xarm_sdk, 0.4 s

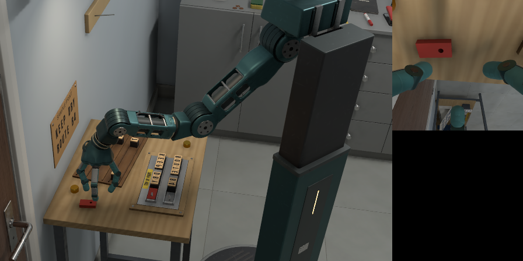R 207 565 73, -24 17 -95, -91 -39 16, 67, tips 0 -42 152, 36 21 152, -36 21 152. Base. Camera -946 1174 1239, 62 -53 -58, -61 -79 7
arm.set_servo_cartesian([206.8, 565.5, 73.0, 170.6, 14.6, -69.0])
arm.set_gripper_position(383)
arm.move_thumb(0.0, -41.6, 152.0)
arm.move_index(35.9, 20.7, 152.1)
arm.move_middle(-36.1, 20.9, 152.3)
base.move(0.0, 0.0, 0.0)

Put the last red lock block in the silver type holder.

arm.set_servo_cartesian([219.9, 596.4, 44.4, 171.8, 13.5, -67.7])
arm.move_thumb(0.0, -40.8, 152.0)
arm.move_index(36.1, 20.5, 152.1)
arm.move_middle(-36.4, 20.6, 152.3)
